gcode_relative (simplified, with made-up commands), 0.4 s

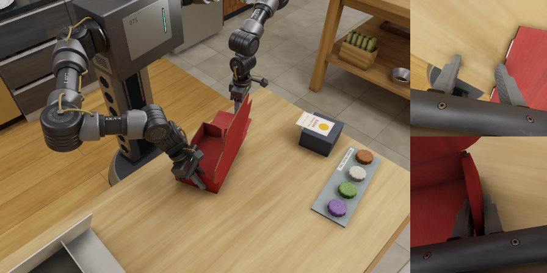R 607 -255 29, 50 16 -85, 30 -96 0, 14. L 470 123 14, 1 -4 -100, 29 -96 4, 50. Base. Camera 1062 -727 938, -47 50 -73, 76 65 -3

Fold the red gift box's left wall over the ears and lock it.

T1 G91 G1 X0.0 Y0.0 Z0.0 A0.0 B0.0 C0.0 S13.2
T2 G91 G1 X3.1 Y-10.6 Z9.5 A-14.4 B-4.8 C0.9 S50.5
